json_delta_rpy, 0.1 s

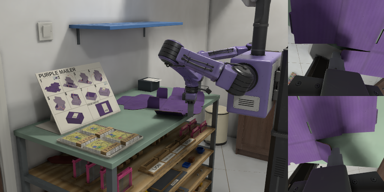R 448 -328 56, 1 -1 -100, 26 -97 1, 0. L 355 18 13, 0 1 -100, 25 -97 -1, 0. Base. Camera -224 1462 536, 50 -83 -27, -86 -52 0

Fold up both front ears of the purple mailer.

{"right": {"position": {"x": -4.7, "y": 17.8, "z": -1.9}, "rotation": {"roll": 1.7, "pitch": 0.6, "yaw": 0.0}}, "left": {"position": {"x": 0.5, "y": -0.9, "z": -0.1}}}
